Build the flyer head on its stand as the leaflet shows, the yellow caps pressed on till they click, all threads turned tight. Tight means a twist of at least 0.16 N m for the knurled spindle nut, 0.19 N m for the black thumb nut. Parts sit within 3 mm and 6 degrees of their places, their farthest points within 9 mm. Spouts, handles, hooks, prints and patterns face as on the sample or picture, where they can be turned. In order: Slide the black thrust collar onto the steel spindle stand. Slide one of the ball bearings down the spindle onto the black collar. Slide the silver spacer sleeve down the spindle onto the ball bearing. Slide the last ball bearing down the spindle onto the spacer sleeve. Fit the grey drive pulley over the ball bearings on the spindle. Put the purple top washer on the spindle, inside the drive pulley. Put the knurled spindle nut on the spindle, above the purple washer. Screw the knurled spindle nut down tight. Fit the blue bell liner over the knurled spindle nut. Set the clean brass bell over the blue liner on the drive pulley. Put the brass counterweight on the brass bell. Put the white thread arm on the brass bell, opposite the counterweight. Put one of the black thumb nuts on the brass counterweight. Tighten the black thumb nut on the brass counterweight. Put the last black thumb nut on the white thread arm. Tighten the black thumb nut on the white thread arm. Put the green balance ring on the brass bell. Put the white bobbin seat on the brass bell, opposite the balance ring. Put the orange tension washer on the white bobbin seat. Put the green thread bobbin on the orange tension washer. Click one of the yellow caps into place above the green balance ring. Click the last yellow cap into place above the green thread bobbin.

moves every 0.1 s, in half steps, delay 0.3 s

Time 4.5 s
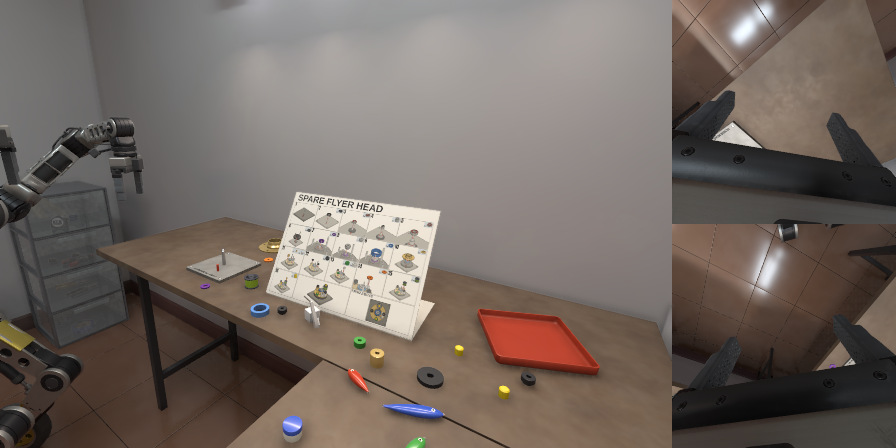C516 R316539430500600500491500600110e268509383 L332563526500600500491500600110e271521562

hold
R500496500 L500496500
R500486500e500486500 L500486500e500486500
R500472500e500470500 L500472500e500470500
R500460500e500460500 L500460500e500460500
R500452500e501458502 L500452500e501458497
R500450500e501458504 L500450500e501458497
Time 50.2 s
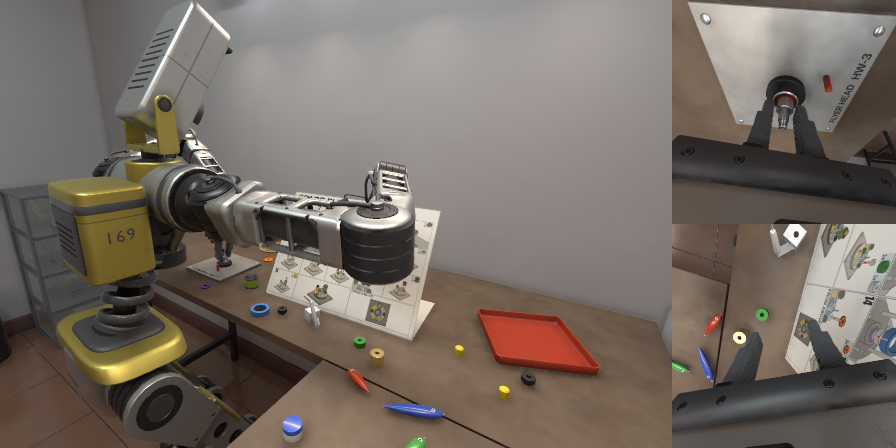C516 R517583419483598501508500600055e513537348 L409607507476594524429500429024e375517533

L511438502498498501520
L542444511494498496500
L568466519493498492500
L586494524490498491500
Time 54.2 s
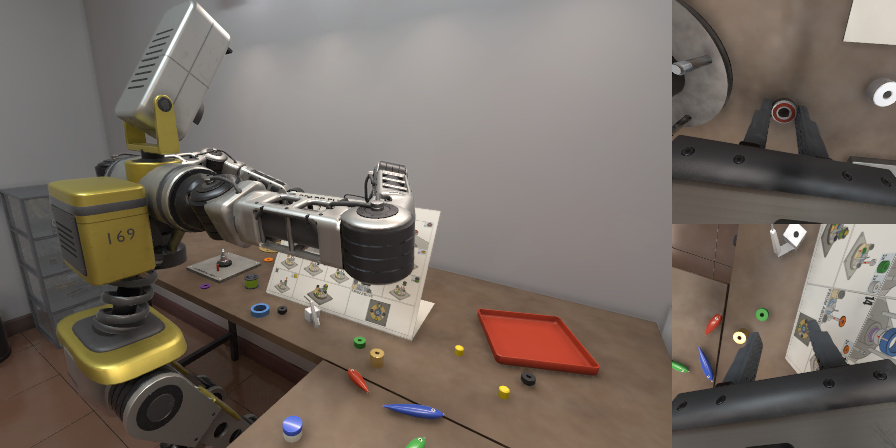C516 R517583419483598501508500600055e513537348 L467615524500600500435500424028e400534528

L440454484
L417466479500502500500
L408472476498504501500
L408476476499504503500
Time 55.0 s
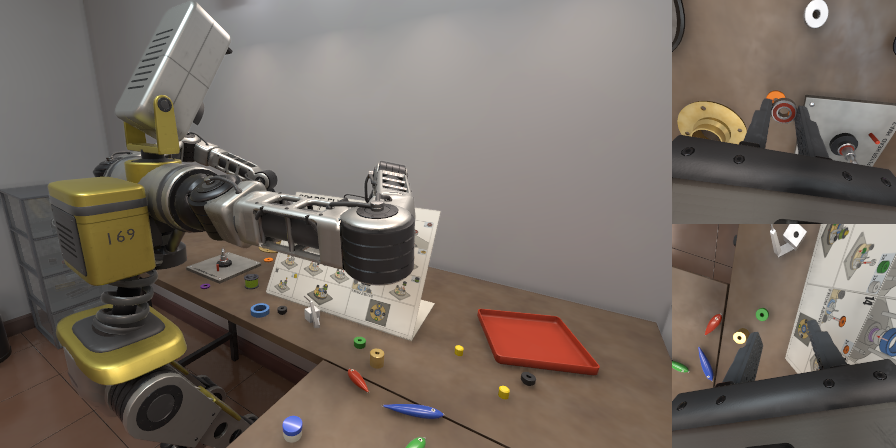C516 R517583419483598501508500600055e513538348 L440600517500600500432500427028e374521534

L417480479501502502500
L428484482499502503500
L449488488499502503500
L470492493
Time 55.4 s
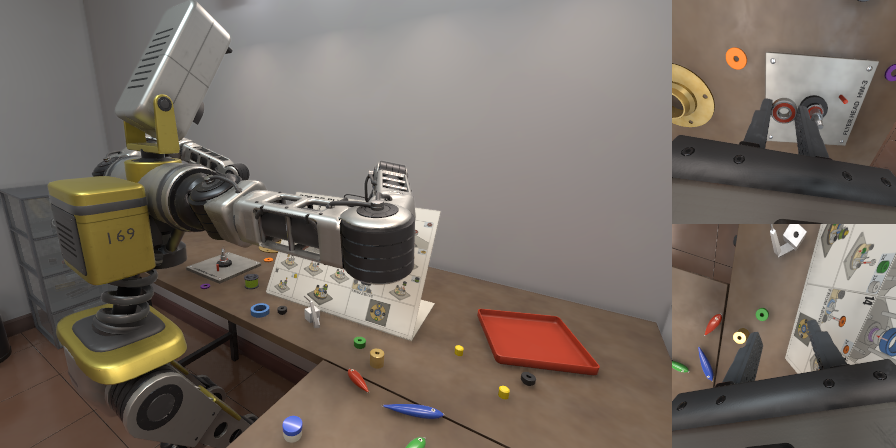C516 R517583419483598501508500600055e513537348 L420595511501600501431501428028e354518533

L486496496
hold
hold
hold
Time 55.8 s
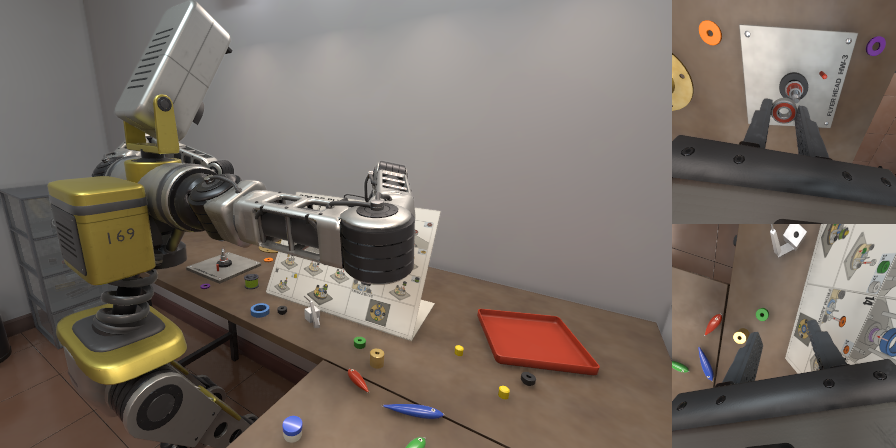C516 R517583419483598501508500600055e513537348 L412593509500600500430500429028e346519531

L498506494
L494514489
L491524486
L491530486
L492526490
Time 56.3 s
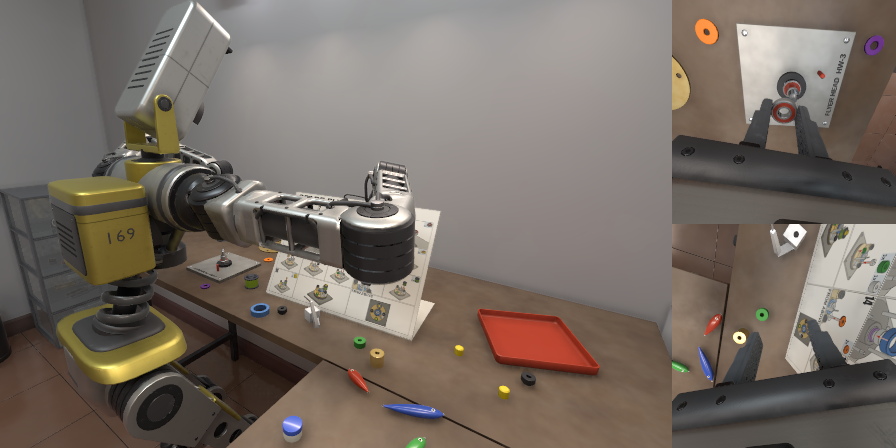C516 R517583419483598501508500600055e513537348 L412594508500600500430500429028e346520531

L499520496
L500522500
L500526500
L500528500e509506503
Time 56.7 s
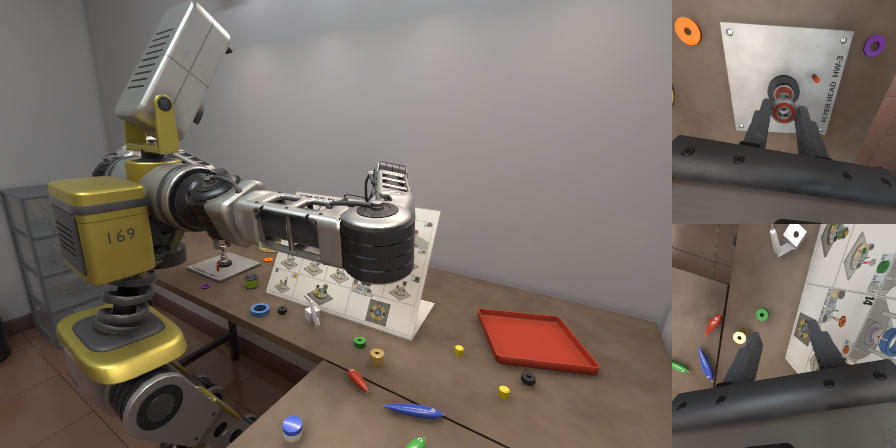C516 R517583419483598501508500600055e513537348 L410600506500600500430500429028e347522532

L500526500
hold
hold
L500504500
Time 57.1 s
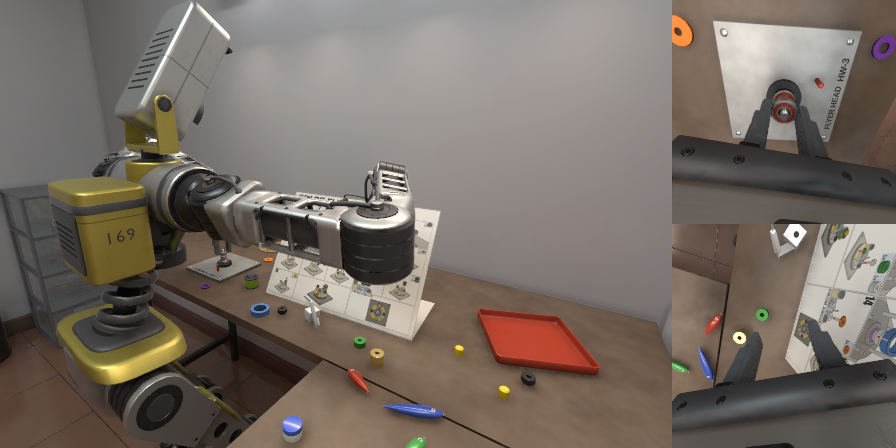C516 R517583419483598501508500600055e513538348 L410605506500600500430500429028e349524533

hold
hold
L500500500
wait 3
L500500500500500500510
L500500500500500500507
hold
hold
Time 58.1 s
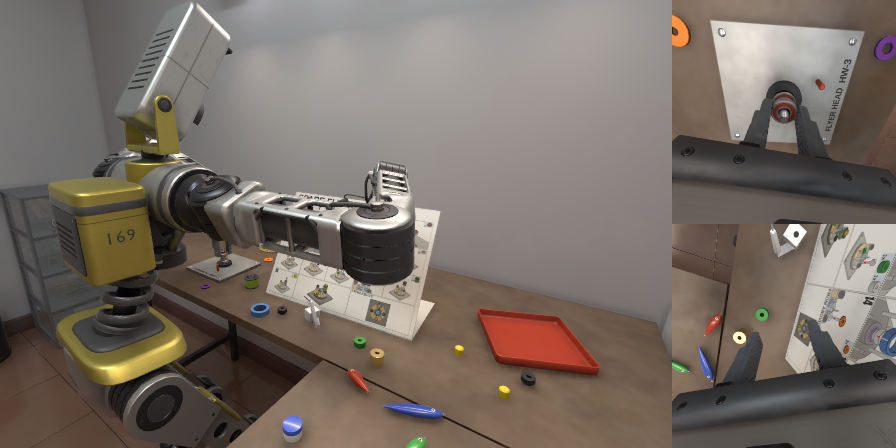C516 R517583419483598501508500600055e513538348 L410605506500600500430500429028e349524533

hold
L500492500
L500480500
L503458501
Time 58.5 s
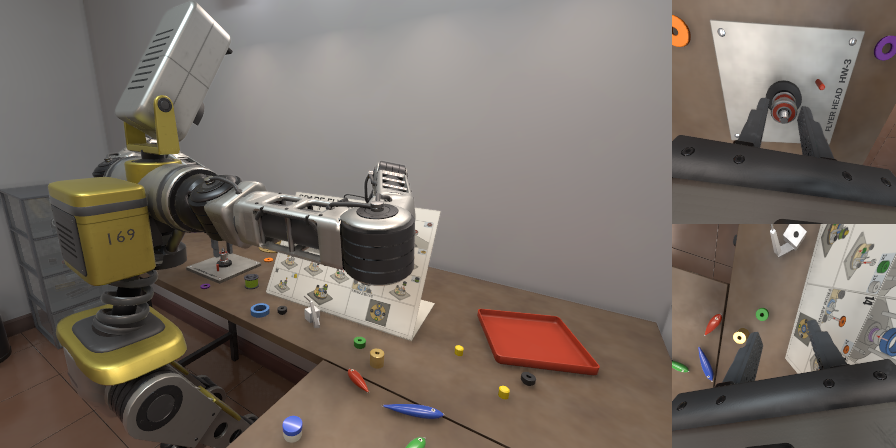C516 R517583419483598501508500600055e513538348 L410605506500600500430500429035e349524533

L506436504500498500523
L532438514499490498500
L565456529497478497500
L587476538497472497500e566478507
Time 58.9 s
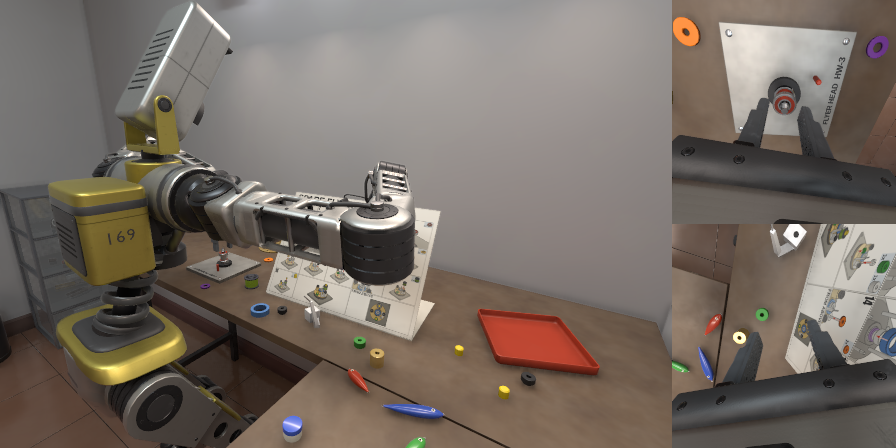C516 R517583419483598501508500600055e513538348 L411596507500600500430500428055e346521531

L594490542496470495500e574484507
L594496542496468495500e573494505
L594496542498468494500e573500503
L595496544498468494500e571504499
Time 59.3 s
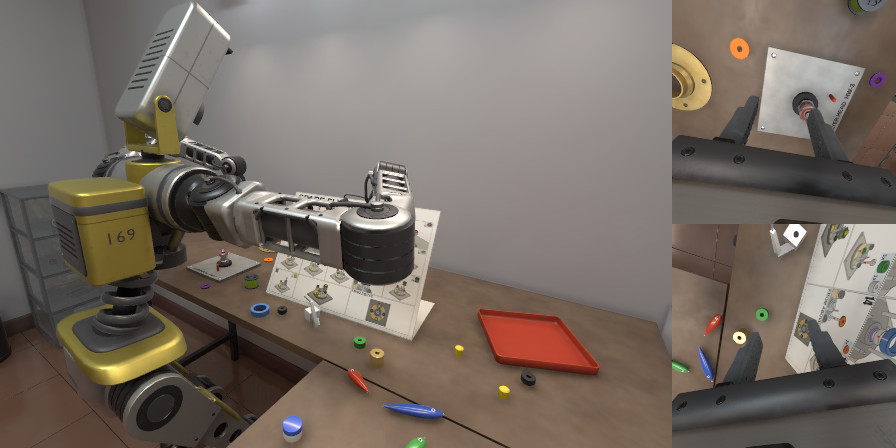C516 R517583419483599501508500600055e513538348 L428589514503600498445500416058e359516532

L595498544497468492500e570504495
L597498543499468492500
L598496545500468494500
L596496546500468494500
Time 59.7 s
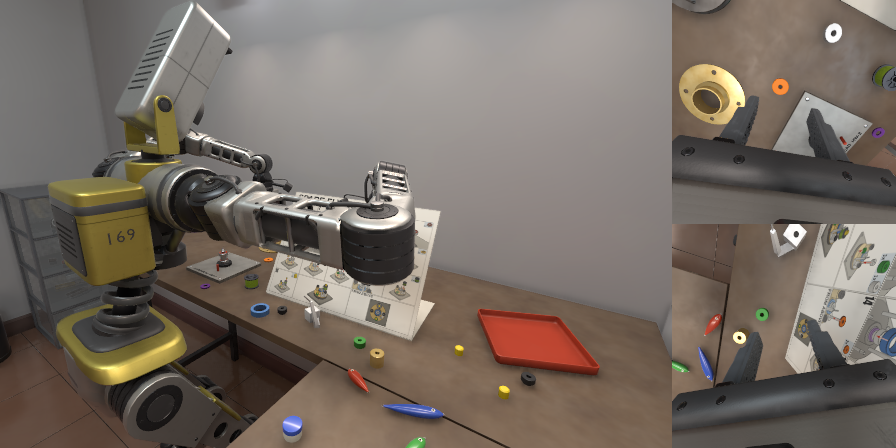C516 R517583419483599501508501600055e513538348 L449589524507600497468499405058e375517532

L593498545500468494500
L596498546502468493500
L596498546502468493500
L586504543502470493500
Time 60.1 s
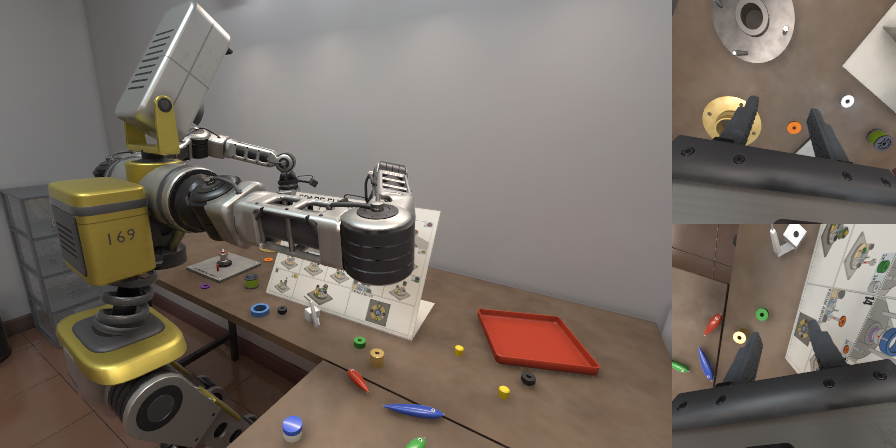C516 R517583419483599501508500600055e513538348 L470588533512599498492499400058e393520529

L572512537503476495500
L546520523501484497500
L518524509
L504518505
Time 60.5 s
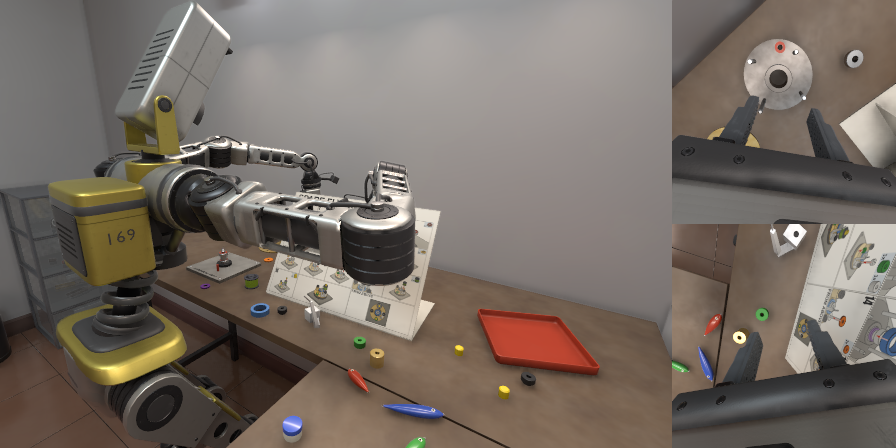C516 R517583419483599501508500600055e513538348 L489588542516599502513500401058e411528520

L499508503
L498502501502500499500
hold
hold
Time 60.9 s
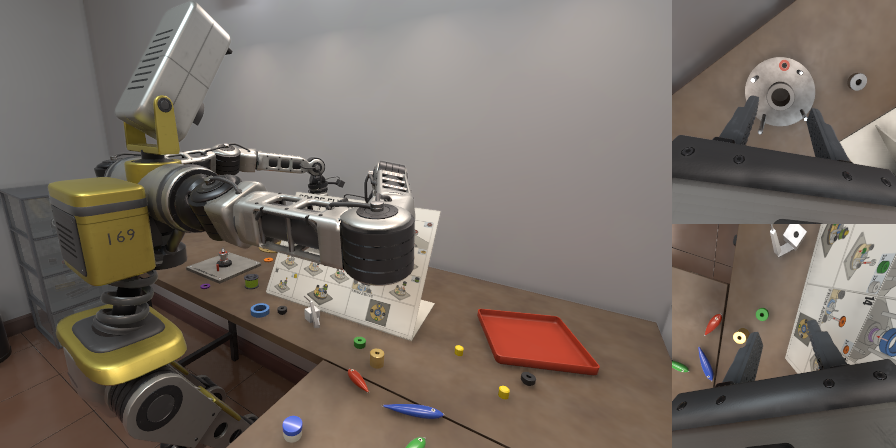C516 R517583419483599501508500600055e513538348 L491592543517599502516500401058e415531517

L503508501
L501520504
L501534504
L501542502
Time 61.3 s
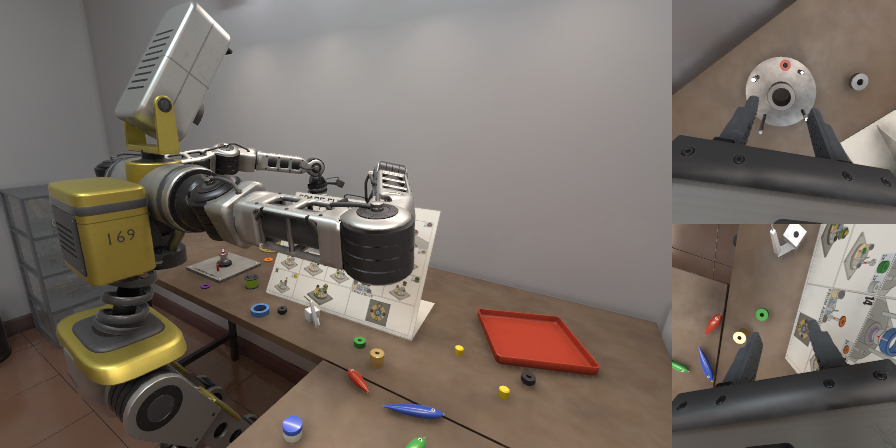C516 R517583419483598501508500600055e513538348 L491593543517599503517500401058e414531518

L500546500500502500500
L500546500
L500546500
L500542500
